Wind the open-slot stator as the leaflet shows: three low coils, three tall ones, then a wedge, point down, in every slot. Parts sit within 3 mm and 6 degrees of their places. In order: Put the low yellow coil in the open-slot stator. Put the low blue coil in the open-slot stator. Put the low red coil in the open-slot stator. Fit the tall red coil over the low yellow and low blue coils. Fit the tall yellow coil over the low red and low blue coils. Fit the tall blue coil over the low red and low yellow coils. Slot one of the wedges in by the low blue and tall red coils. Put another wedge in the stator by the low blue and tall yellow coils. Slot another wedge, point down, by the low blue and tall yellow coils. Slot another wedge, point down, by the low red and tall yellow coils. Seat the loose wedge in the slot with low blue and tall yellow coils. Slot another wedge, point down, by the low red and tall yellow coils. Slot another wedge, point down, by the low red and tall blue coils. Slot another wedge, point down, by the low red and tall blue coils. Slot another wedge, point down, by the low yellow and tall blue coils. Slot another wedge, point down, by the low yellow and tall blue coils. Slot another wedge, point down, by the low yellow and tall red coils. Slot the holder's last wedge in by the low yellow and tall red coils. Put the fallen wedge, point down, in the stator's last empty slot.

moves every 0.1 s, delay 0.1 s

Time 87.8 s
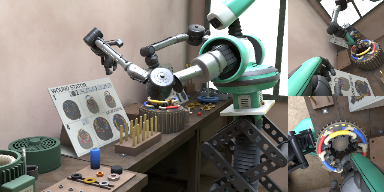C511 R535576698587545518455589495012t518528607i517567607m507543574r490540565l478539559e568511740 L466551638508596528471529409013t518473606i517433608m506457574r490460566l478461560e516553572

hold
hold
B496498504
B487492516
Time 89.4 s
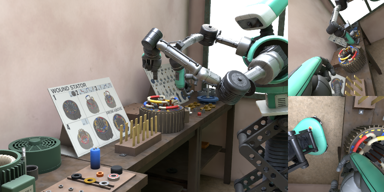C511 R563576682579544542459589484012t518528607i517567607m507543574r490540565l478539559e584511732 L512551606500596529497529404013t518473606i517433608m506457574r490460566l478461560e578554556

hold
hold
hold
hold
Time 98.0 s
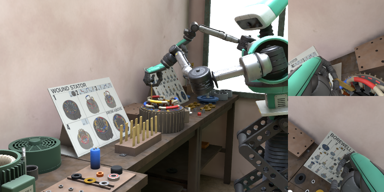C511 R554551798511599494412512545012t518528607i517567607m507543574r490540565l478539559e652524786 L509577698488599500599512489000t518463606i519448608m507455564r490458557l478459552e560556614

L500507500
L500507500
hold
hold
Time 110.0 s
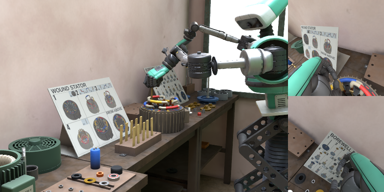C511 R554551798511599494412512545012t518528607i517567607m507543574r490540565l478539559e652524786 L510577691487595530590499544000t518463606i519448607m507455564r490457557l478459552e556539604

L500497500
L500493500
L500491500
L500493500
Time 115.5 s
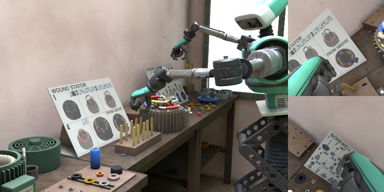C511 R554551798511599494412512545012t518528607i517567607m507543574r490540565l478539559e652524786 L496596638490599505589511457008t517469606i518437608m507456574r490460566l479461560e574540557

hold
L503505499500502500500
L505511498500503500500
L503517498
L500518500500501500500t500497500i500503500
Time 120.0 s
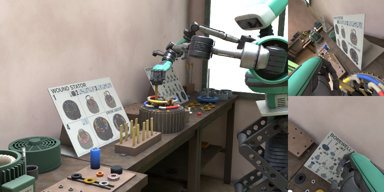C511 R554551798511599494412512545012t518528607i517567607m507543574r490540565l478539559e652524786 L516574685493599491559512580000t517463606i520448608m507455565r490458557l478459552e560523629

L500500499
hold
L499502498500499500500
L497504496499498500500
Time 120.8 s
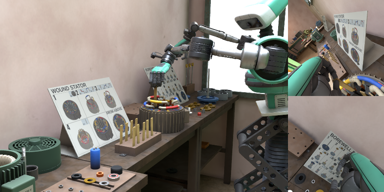C511 R554551798511599494412512545012t518528607i517567607m507543574r490540565l478539559e652524786 L514577683494599489557512581000t518463606i519448608m507455565r490458557l478459552e560524629

L500507500
L500507500
L500507500
L500506500
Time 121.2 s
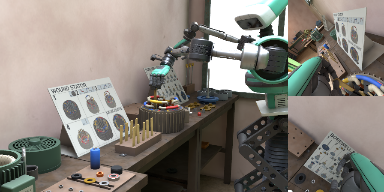C511 R554551798511599494412512545012t518528607i517567607m507543574r490540565l478539559e652524786 L514579683494599489557513581000t518463606i519448608m507455565r490457557l478459552e560526629

hold
hold
hold
L500497499
L500493499
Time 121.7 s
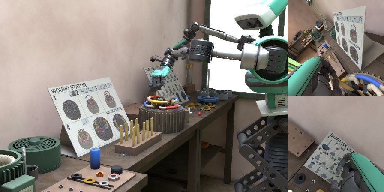C511 R554551798511599494412512545012t518528607i517567607m507543574r490540565l478539559e652524786 L514581683494599489557513581000t518463606i519448608m507455565r490457557l478459552e560527630

L501490500
L501490500
L500493500
hold
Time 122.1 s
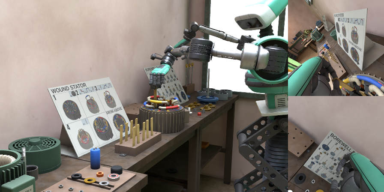C511 R554551798511599494412512545012t518528607i517567607m507543574r490540565l478539559e652524786 L514578683494599489557513581000t518463606i519448608m507455565r490457557l478459552e560525629

hold
hold
L501500500500500501500
L501501500501501501500
hold
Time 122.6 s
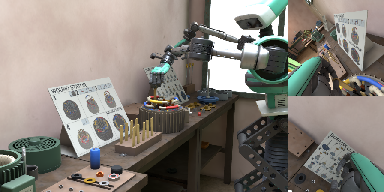C511 R554551798511599494412512545012t518528607i517567607m507543574r490540565l478539559e652524786 L514577683493599489557513581000t518463606i519448608m507455565r490457557l478459552e560525629

L500501500501501500500e500496497
L500503500e501495498
L500505500e501496500
L500506500
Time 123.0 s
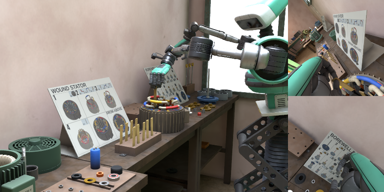C511 R554551798511599494412512545012t518528607i517567607m507543574r490540565l478539559e652524786 L514578683493599491558512581000t518463606i519448608m507455565r490457557l478459552e560524628

R500500500 L500507500
L500507500
L500507500
hold
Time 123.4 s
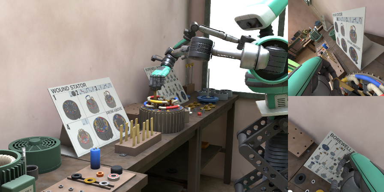C511 R554551798511599494412512545012t518528607i517567607m507543574r490540565l478539559e652524786 L514581683493599490558512581000t518463606i519448608m507455565r490457557l478459552e560525629

hold
hold
L500504499501500500500
L500510499
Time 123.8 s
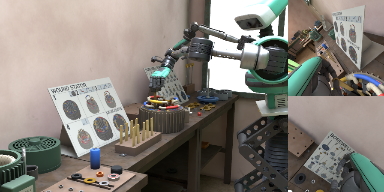C511 R554551798511599494412512545012t518528607i517567607m507543574r490540565l478539559e652524786 L514582683493599491558512581000t518463606i519448608m507455565r490457557l478459552e560525629

L500517499
L501519500
L501514500
L500506500t501498499
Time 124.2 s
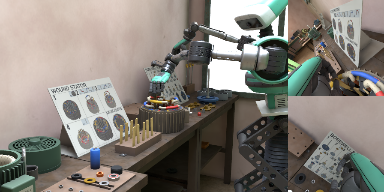C511 R554551798511599494412512545012t518528607i517567607m507543574r490540565l478539559e652524786 L514589683493599491558511581000t518463606i519448608m507455565r490457557l478459552e560528629

Lt500499499i500501499
L500501500t500501500i500499500
Lt500501500i500498500
Lt500502500i500498500
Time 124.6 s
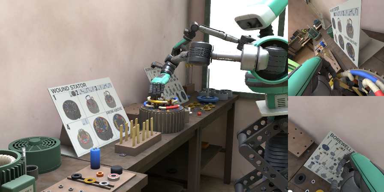C511 R554551798511599494412512545012t518528607i517567607m507543574r490540565l478539559e652524786 L514590683493599491558511581000t518464606i519447609m507455565r490457557l478459552e560529629

Lt500503500i500498500
Lt500506501i499493500m500500501r500501501l500501501
Lt500506501i499492499m500501505r500502504l501502503
Lt500502500m500501507r500501504l501502503
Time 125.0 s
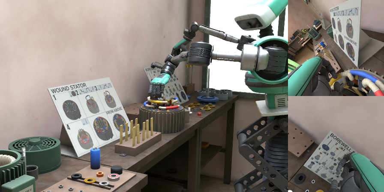C511 R554551798511599494412512545012t518528607i517567607m507543574r490540565l478539559e652524786 L514590683493599491558511581005t518468607i518441608m507455565r490458558l478459552e560529629

Lm499501507l500501505
L500496498500501500500r500500502l500500504
L500489495500503500500r500500502l500500503
L499487487500510500500m500500501r500500502
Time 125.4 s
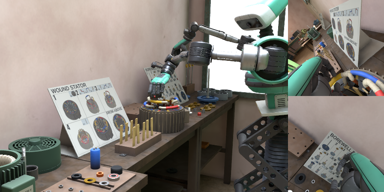C511 R554551798511599494412512545012t518528607i517567607m507543574r490540565l478539559e652524786 L514589683493599491558511580007t518469606i518437608m506457573r490459562l478461558e559529628

L497490475500519500500r500500502l501500501
L496496462500528500500m500500501r500500502
L495498452500535500500
L495499447500540500500r500501501
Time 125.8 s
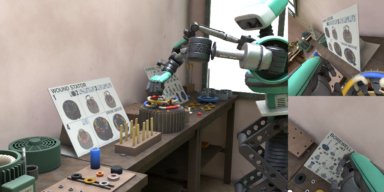C511 R554551798511599494412512545012t518528607i517567607m507543574r490540565l478539559e652524786 L513586671490599494580512559007t518469606i518437608m506457574r490459565l479461559e556524612

L495499446500542500500r500501501e519491407
L496500445499542500500e531495410
L496500445499541499500
L496502448500539499500
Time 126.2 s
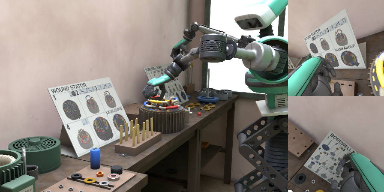C511 R554551798511599494412512545012t518528607i517567607m507543574r490540565l478539559e652524786 L511586649488599500599512504007t518469606i518437608m506457574r490460566l479461559e563521575

L496506453500535499500
L496515465500526500500
L497527478500516500500
L498528489500508500500
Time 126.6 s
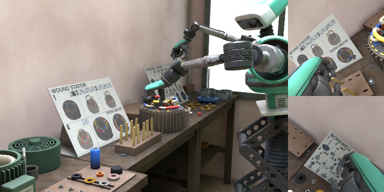C511 R554551797511599494412512545012t518528607i517567607m507543574r490540565l478539559e652524786 L510590633490599505591511461007t518469606i518437608m506457574r490460566l479461559e580526551

L499519495500503500500
L499508499
hold
hold
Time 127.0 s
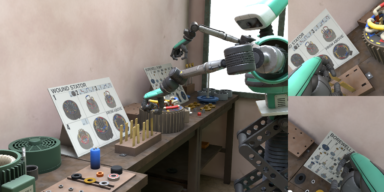C511 R554551798511599494412512545012t518528607i517567607m507543574r490540565l478539559e652524786 L510597631490599505589511457007t518469606i518437608m506457574r490460566l479461559e582529549

hold
L500505499500501500500e499498501
L499511498500502500500
L498517499
L498519500
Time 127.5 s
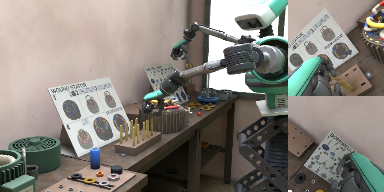C511 R554551798511599494412512545012t518528607i517567607m507543574r490540565l478539559e652524786 L510598631490599505589511456007t518469606i518437608m506457574r490460566l479461559e581528549

L499513501
L500505501t500497500i500503500
L500501500t500495500i501505500
L500501500
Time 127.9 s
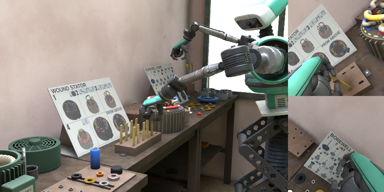C511 R554551798511599494412512545012t518528607i517567607m507543574r490540565l478539559e652524786 L509604631490599505589511455006t518468606i518437608m506457574r490460566l479461559e580530551

Li501505500
Li500505500
Lt500499500i500505500
Lt500498500i500505500
